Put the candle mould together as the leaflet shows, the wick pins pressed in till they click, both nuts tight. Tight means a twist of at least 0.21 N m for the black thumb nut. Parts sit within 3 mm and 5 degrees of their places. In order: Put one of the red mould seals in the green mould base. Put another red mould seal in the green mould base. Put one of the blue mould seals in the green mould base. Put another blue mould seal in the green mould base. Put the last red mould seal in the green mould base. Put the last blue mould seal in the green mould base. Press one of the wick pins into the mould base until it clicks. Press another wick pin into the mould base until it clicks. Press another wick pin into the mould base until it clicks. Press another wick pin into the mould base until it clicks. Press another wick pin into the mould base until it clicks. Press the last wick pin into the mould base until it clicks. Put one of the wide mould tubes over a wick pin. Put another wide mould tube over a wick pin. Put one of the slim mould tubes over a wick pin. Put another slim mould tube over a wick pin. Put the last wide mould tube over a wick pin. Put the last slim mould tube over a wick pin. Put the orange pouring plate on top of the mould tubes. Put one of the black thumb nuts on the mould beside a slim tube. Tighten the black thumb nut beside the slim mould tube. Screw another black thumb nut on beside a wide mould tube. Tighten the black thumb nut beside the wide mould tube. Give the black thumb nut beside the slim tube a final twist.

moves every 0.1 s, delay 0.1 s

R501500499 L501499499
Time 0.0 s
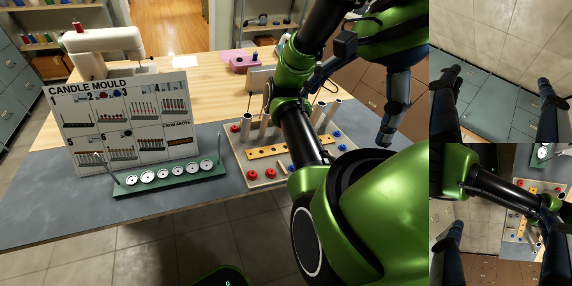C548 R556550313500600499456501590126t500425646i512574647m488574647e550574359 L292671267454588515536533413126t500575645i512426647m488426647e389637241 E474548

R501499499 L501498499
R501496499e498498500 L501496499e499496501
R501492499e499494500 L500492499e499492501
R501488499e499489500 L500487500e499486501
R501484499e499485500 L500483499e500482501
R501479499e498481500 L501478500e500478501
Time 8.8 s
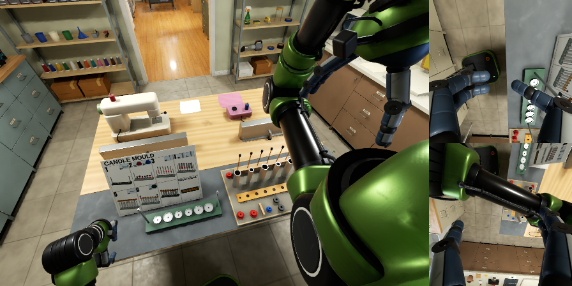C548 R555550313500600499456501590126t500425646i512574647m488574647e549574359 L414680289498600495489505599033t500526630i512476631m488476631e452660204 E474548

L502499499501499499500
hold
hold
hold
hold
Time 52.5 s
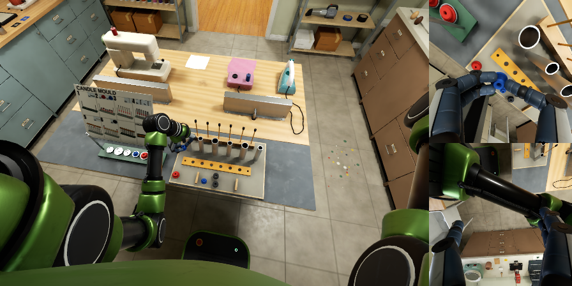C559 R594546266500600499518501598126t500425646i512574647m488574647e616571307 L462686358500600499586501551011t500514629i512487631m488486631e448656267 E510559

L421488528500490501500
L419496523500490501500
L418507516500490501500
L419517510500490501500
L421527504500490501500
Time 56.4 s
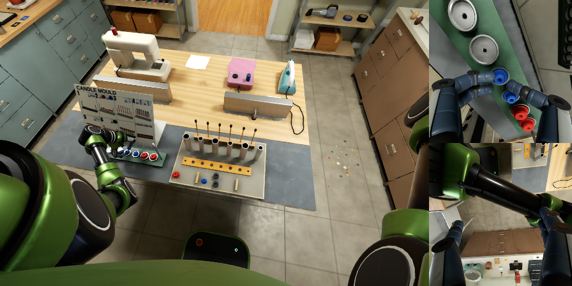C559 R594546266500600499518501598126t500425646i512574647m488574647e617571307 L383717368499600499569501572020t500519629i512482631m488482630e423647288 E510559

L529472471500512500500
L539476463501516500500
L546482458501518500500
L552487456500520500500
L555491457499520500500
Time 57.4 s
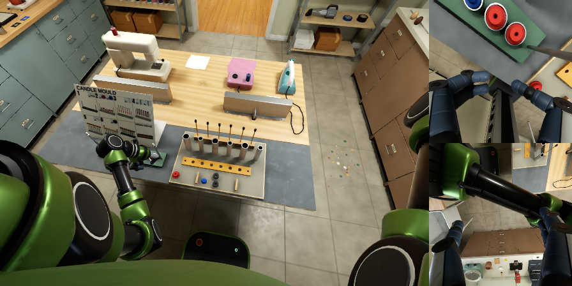C559 R594546266500600499518501598126t500425646i512574647m488574647e616571307 L423704341498600501595502532033t500525630i512476631m488475631e446657260 E510559

L564511490499513499500
L557519495499511499500
L548524498499509499500
L534526500500506499500
L521525500500504499500
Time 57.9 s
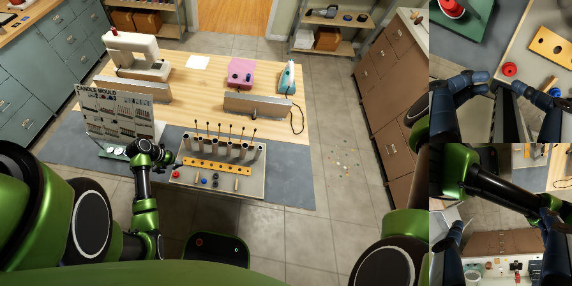C559 R594546267500600499518501598126t500425646i512574647m488574647e616571307 L447710338497600499599503514033t500525630i512476631m488475631e449657251 E510559

L510517500
hold
L501502499
hold
hold
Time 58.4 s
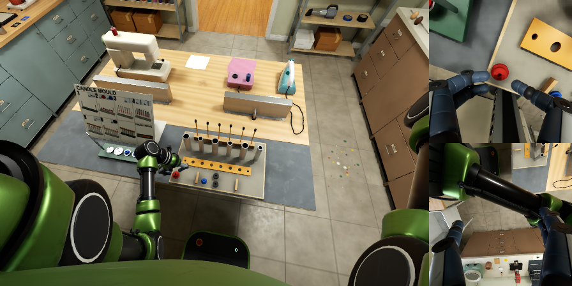C559 R594546266500600499518501598126t500425646i512574647m488574647e616571307 L451716338498600500599502512033t500525630i512476631m488475631e449657251 E510559

L499505498t500499500i500501500m500501500
L499512497t500496498i500503499m500502499
L499519497t500499500i500501500m500501500
L499522497t500497499i500502499m500502499
L499519498t500500501i500501500m500501500
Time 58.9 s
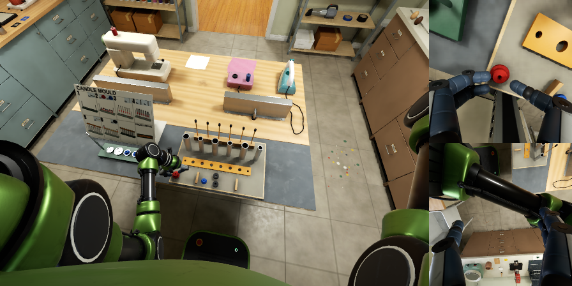C559 R594546266500600499518501598126t500425646i512574647m488574647e616571307 L451720338498600500599502512029t500523629i512477630m488477630e449657250 E510559

L500514499t500498499i500502499m500502499
Lt500496501i500504501m500504501
L500503500i500504501m500504501
L499501499t500496501i500504501m500504501
Lt500501500i500499500m500505500
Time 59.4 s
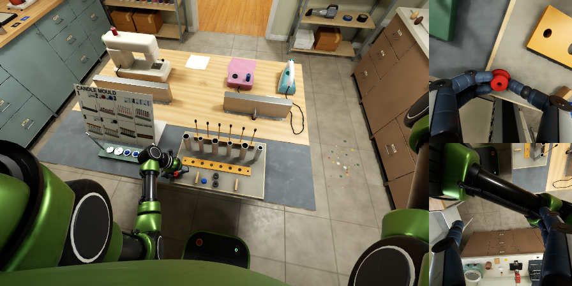C559 R594546266500600499518501598126t500425646i512574647m488574647e616571307 L451725338498600500599502512022t500520630i512480631m488480631e449657251 E510559

Lt500498499i500501499m500501499
Lt500496498i500503499m500502499
Lt500493496i500505498m500502498
Lt500495498i500504499
L499496499t500495497m500503498
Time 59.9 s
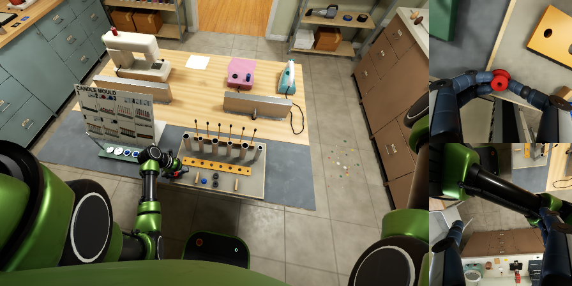C559 R594546267500600499518501598126t500425646i512574647m488574647e616571307 L451725337498600500599502512021t500519629i512481630m488481630e449657251 E510559

L497489498501499499500t500495498m500503499
L491481497501497499500i500505498
L482475495502495500500
L470472493502492500500
L459471492503490500500
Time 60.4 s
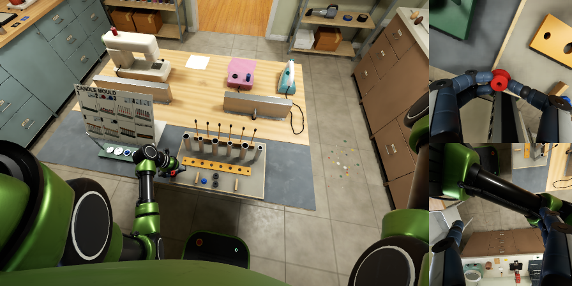C559 R594546266500600499518501598126t500425646i512574647m488574647e616571307 L448719336499600501599501516021t500519629i512481631m488481630e449657249 E510559

L449473496504488501500
L442479503505487501500
L439486512504486502500
L439492520502485502500
L440495525501485501500
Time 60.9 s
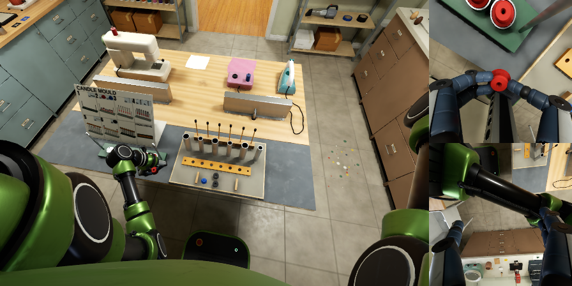C559 R594546267500600499518501598126t500425646i512574647m488574647e616571307 L426709338498600507594500534021t500519629i512481631m488481630e451657250 E510559

L441495529500485501500
L442494530499486500500
L443494532497486499500
L443495534497487499500
L444498535496487499500
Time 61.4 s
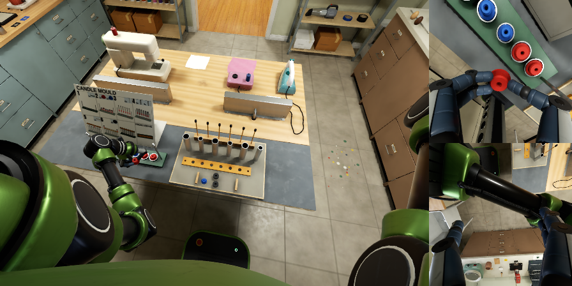C559 R594546266500600499518501598126t500425646i512574647m488574647e616571307 L401707351497600504585500553021t500519629i512481631m488481630e440656267 E510559

L445501535497488499500
L446503534497489498500
L449507531498492499500
L455511527499494499500
L466515521
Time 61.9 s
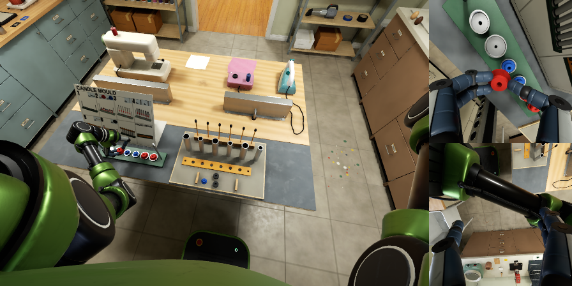C559 R594546266500600499518501598126t500425646i512574647m488574647e617571307 L378709365499600499576501566021t500519629i512481631m488481630e422648286 E510559

L478518514
L488515507
L495509502
hold
hold
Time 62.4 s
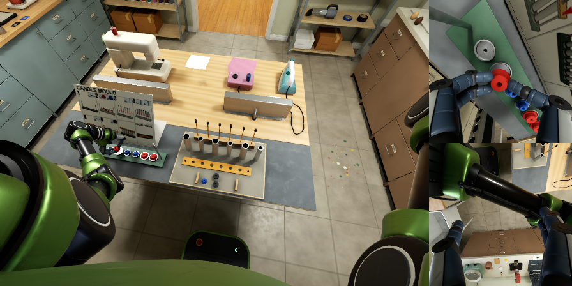C559 R594546266500600499518501598126t500425646i512574647m488574647e617571307 L370715370500600499574501567021t500519629i512481631m488481630e413640295 E510559

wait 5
L501499499
hold
hold
L501504499
L501509499
L501513499
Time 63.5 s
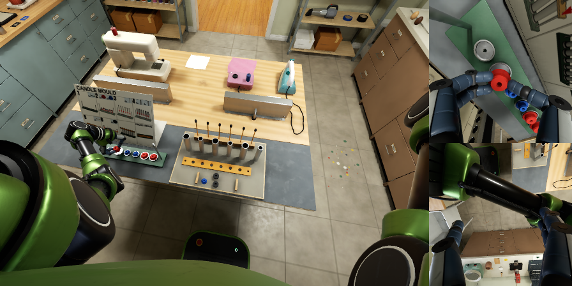C559 R594546266500600499518501598126t500425646i512574647m488574647e617571307 L370716370499600499574501567021t500519629i512481631m488481630e413640295 E510559

L501512499
L501510499
L501507499
L500505499
L500503499
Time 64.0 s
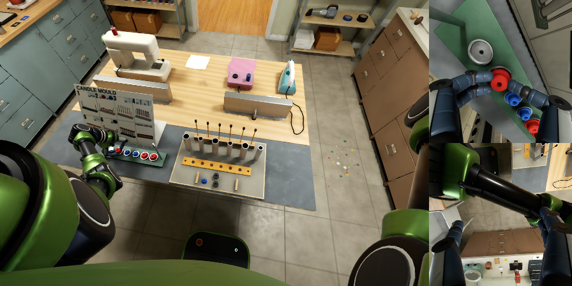C559 R594546266500600499518501598126t500425646i512574647m488574647e617571307 L371721370500600499574501567021t500519629i512481631m488481630e412639297 E510559

hold
hold
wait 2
Lt500498499i500503498m500502499
Lt500501500i500501500m500501500
Lt500502500i500499500m500498500
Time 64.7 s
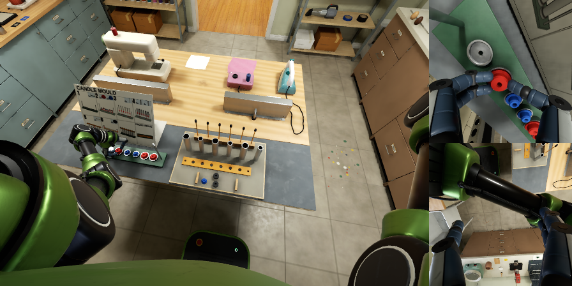C559 R594546266500600499518501598126t500425646i512574647m488574647e617571307 L371721371499600499574501567021t500519629i512481630m488481630e411638297 E510559

Lt500503500i500497500m500497500
L501496499t500504500i500495500m500495500
L502489498t500500501i500500501m500500501
L505480497t500501501i500500501m500500501
L509472495t500498500i500502500m500502500
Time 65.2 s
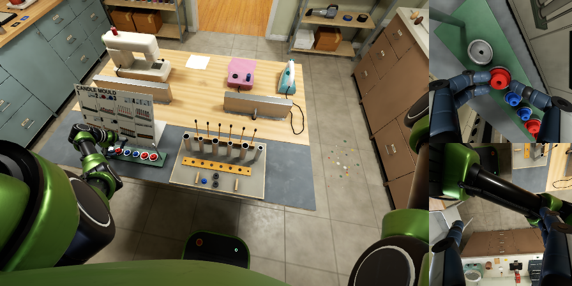C559 R594546266500600499518501598126t500425646i512574647m488574647e617571307 L371720370499600499574501567026t500521629i512478631m488478631e412639296 E510559

L519466491t500500501m500501500
L529461486m500501500
L540458481499498500500i500501500
L549456477499495500500
L556457473499493499500
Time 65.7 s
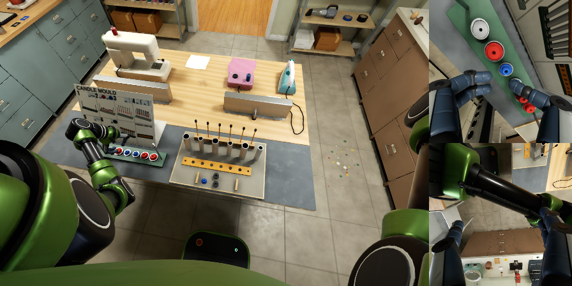C559 R594546266500600499518501598126t500425646i512574647m488574647e617571307 L381705366499600499573501568025t500521630i512479631m488480631e421647288 E510559

L561459470499492498500
L563462469498491498500
L565466469498491498500
L568471469498492498500
L571477471498492497500
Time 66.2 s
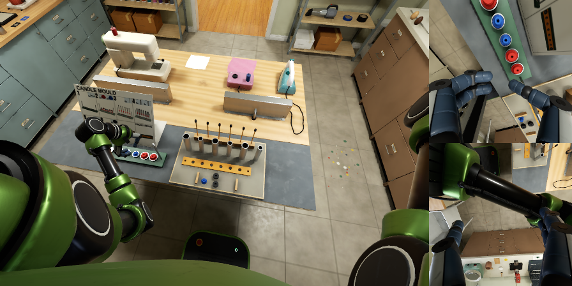C559 R594546266500600499518501598126t500425646i512574647m488574647e616571307 L407688354500600498565502576024t500521630i512480631m488480631e437655272 E510559

L573485473498493497500
L575493476498494497500
L575504480498495498500
L575513482499495498500
L572522483
